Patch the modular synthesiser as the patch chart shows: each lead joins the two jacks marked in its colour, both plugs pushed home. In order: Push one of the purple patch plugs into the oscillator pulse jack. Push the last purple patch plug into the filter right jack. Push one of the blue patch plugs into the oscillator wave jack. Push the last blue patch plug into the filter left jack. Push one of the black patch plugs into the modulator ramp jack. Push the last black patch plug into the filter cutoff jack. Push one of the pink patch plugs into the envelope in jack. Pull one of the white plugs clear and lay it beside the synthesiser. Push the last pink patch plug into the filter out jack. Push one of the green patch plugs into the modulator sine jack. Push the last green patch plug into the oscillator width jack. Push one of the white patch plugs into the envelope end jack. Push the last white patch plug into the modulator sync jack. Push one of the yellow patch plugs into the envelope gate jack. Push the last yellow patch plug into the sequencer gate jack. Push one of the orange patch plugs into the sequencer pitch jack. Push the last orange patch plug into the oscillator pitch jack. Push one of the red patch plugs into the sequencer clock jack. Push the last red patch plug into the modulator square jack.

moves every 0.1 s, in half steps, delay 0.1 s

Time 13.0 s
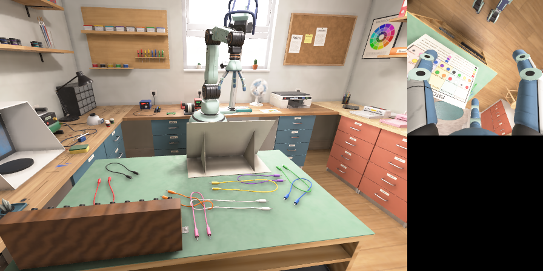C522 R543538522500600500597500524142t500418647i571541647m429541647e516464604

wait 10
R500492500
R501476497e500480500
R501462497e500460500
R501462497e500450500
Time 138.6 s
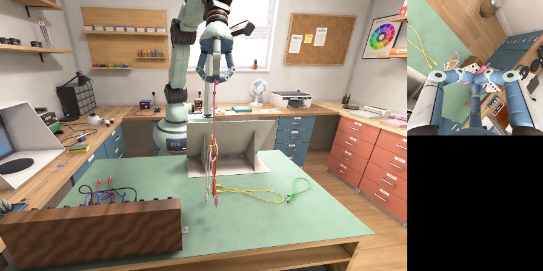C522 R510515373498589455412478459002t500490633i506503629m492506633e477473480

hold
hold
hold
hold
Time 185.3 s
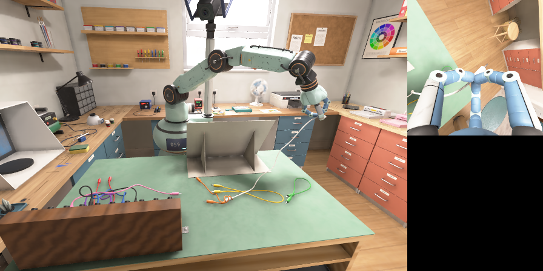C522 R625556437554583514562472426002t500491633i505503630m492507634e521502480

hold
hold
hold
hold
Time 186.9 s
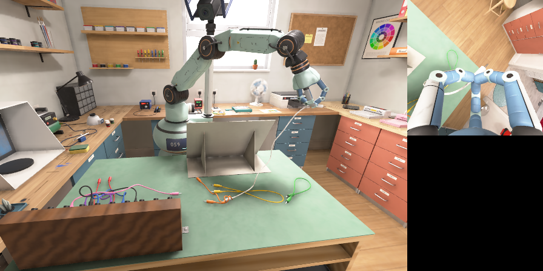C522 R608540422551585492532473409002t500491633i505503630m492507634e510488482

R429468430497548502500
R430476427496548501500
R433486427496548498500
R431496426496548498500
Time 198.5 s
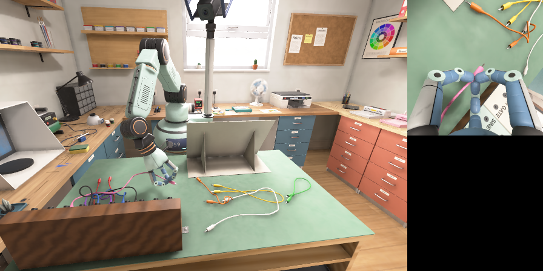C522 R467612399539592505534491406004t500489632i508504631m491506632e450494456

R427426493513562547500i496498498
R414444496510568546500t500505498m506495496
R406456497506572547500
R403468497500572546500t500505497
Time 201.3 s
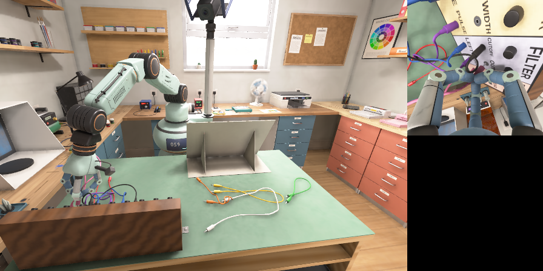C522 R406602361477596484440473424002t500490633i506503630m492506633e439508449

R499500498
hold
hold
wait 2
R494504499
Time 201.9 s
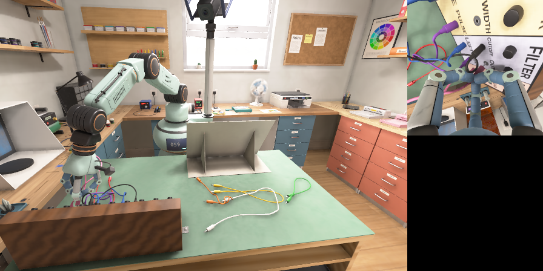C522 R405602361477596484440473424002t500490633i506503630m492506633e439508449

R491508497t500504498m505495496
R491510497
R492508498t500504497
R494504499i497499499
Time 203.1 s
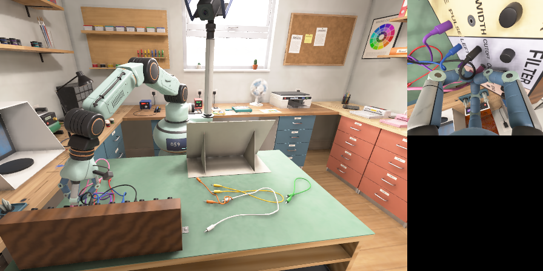C522 R405604359477596484440472425002t500490633i505503630m491505633e439513447

hold
hold
R501506494t500508495i494497496m511493492
R502508492t500514490i487493489m518489484
R502512489t500519485i481489481m524486476
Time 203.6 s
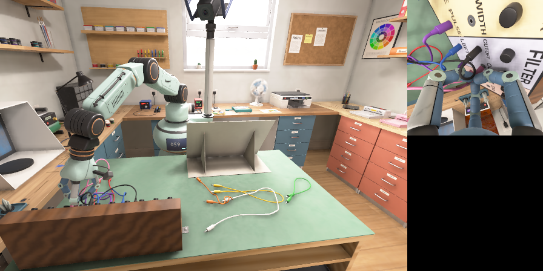C522 R405604359476596484440472425002t500490633i505503630m491505633e439513447

R502516489i481489481m524486475
R502514489t500519484
hold
hold
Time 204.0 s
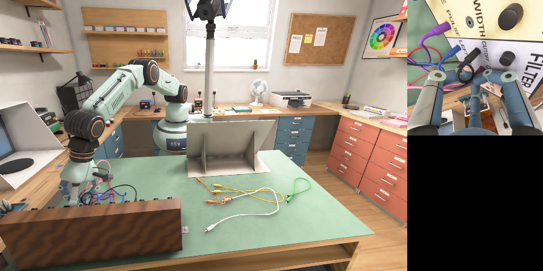C522 R405605358476596484440473425001t500490633i504502629m491505633e438515446

hold
hold
R501504497
R500500500t500515488i487492487m520488481
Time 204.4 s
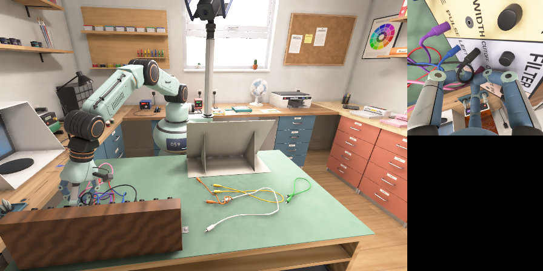C522 R405605358476596484440473425001t500490633i504502629m491505633e438515446

Rt500502496i501500498m505497493
R500500500t500491500i512507502m493503498
Rt500489501i513508503m491505499
Rt500489502m489505501
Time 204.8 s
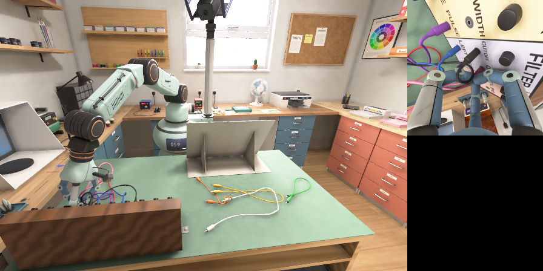C522 R405605358477596484440472425004t500489631i507503629m491506631e439514447

Rt500496500m495503502
Ri502501501
Rt500501499i502501501
Rt500501500
Ri502501501
hold
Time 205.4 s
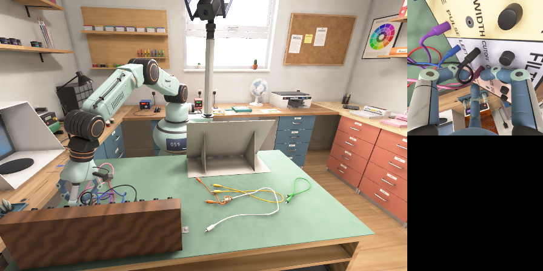C522 R405605358477596483440472425024t500480633i516510632m482510633e439514447

hold
R506480501500498500500i502501501
R509458503499492503500
R514434510504468509500
R519418516513442518500i499500500
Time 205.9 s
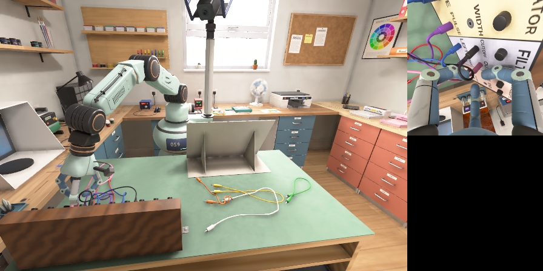C522 R406599358476595482445471421025t500480633i518510633m482510633e439510448

R532416524519430521500
R546432531524428520500m501499499
R561448535525426519500t500504498i495497497m505497497
R567462536527426518500t500501500i499499500m501499500
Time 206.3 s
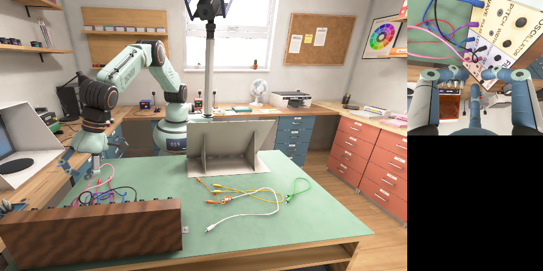C522 R414583364471594482497480402024t500480633i517510633m483510632e445496455

R574478536530426518500t500505497i494496496m506496496
R574492534531428517500t500499501i501500501m499501501
R575506531532428514500t500500501m499501501
R575516531534428513500
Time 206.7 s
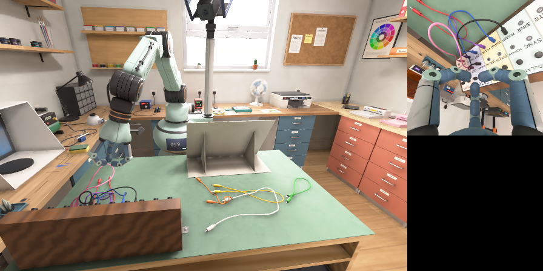C522 R430579372468594485551504414017t500483632i514508631m486508631e454487461

R572524530534430513500
R569530530534430513500
R567534529534430513500
R564538529534428513500
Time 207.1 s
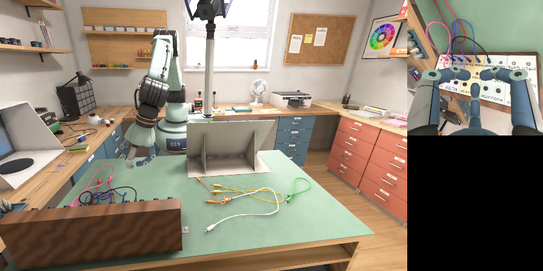C522 R445584379465593490585528456020t500482633i515509632m485509632e461486462

R561540528532434512500
R556538524530444508500
R544532518521464505500
R532524514509484503500
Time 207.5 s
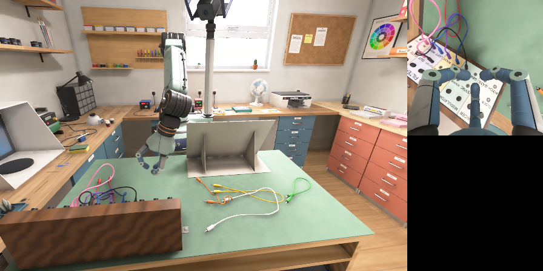C522 R458592385461592494592540506020t500482633i515509632m485509632e469488461

R516514509
R504504502502500499500
R500500500
hold
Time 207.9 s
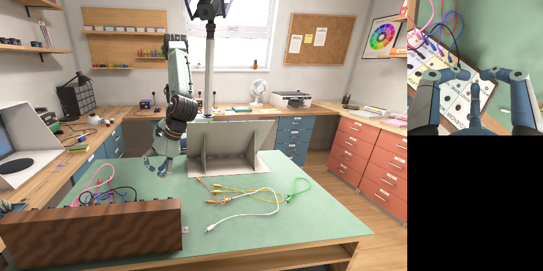C522 R461595386460592496591540511020t500482633i515509632m485509632e471490460

hold
B500502500
B500505500
B500509500
B500513500
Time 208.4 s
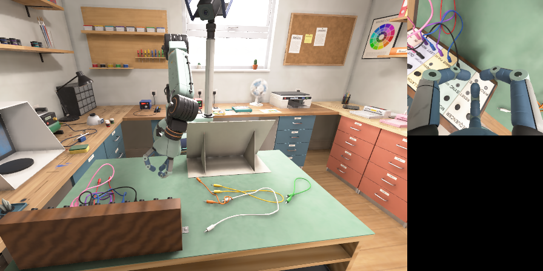C522 R462595386460592496591540510020t500482633i515509632m485509632e472490460

B500516500
B500519500
B500522500
B500526500
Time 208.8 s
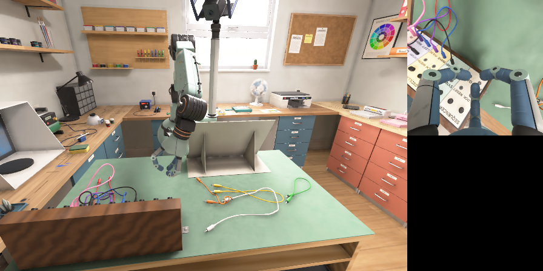C522 R469595387460592496591540510020t500482633i515509632m485509632e479490461

B500528500
B500531500
B500532500
B500534501
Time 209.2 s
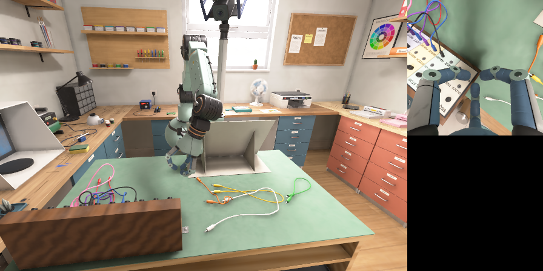C522 R482595389460592496591540510020t500482633i515509632m485509632e491490462

B500536501
B500538500
B500538500
B500539500
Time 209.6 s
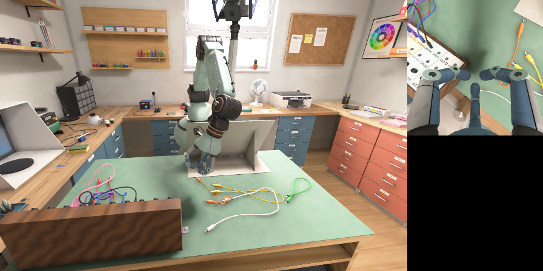C522 R498595391460592496591540511020t500482633i515509632m485509632e506490465

B500539500
B500538500
B500538500
B500537500
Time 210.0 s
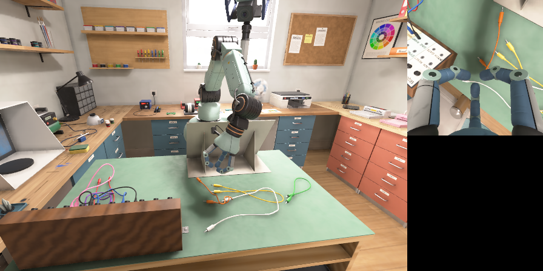C522 R515595394460592496591540511020t500482633i515509632m485509632e523490467

B500536500
B500534501
B500532501
B500530500
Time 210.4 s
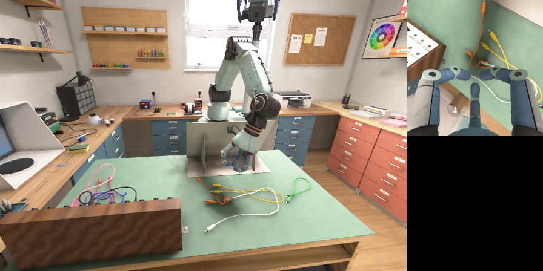C522 R531595396460592495591540511020t500482633i515509632m485509632e539490469

B500528500
B500526500
B500522500
B500519500
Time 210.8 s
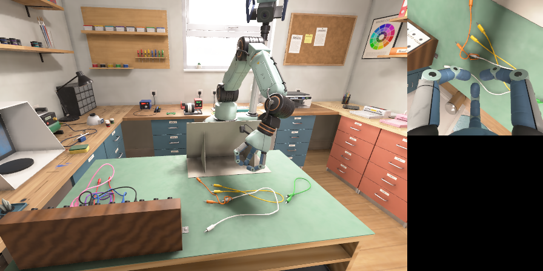C522 R542595397460592495591540511020t500482633i515509632m485509632e551490471

B500516500
B500513500
B500509500
B500505500
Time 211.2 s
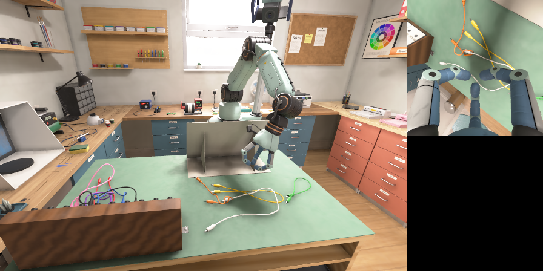C522 R549595398460592495591540511020t500482633i515509632m485509632e558490472

hold
hold
hold
hold
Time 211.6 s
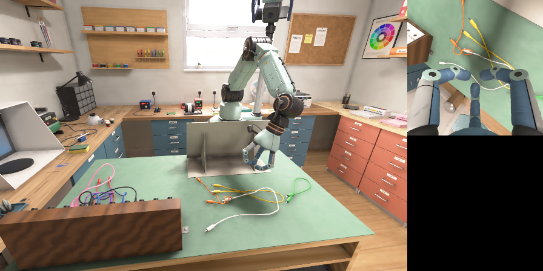C522 R549595398460592495591540511020t500482633i515509632m485509632e559490472

R519506504503496501500
R541512506506486501500
R551514506513464505500
R553516507521442510500
